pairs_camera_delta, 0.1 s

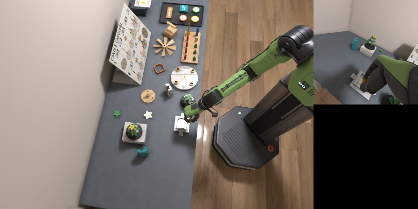R 189 92 1313, 5 57 82, -100 3 4, 6, tips 15 30 125, 16 60 126, 6 44 65, -10 42 57. Base. Camera 2164, -4 -37 -93

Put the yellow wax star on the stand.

position x=+6 y=-56 z=-9 rotation rx=+1.1 ry=+3.0 rz=+7.1 grip=-6 thumb thumb_x=+1 thumb_y=+18 thumb_z=-5 index index_x=+3 index_y=-18 index_z=-7 middle middle_x=+0 middle_y=+1 middle_z=-2 ring ring_x=+0 ring_y=+1 ring_z=-2 | base forward=+0 left=+0 turn_left=+0.0
